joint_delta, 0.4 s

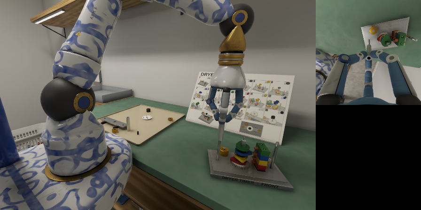R joints -6 25 -66 109 26 63 39, 336 -296 163, 0 1 -100, -33 -94 -1, 11, tips 0 -12 146, 12 7 146, -12 8 146. Torso joints 522. Base. Camera -96 -367 320, 79 55 -29, 57 -82 0

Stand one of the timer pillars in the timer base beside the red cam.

R544542553543553428458489t500506497i492496496m509495496 B500500500
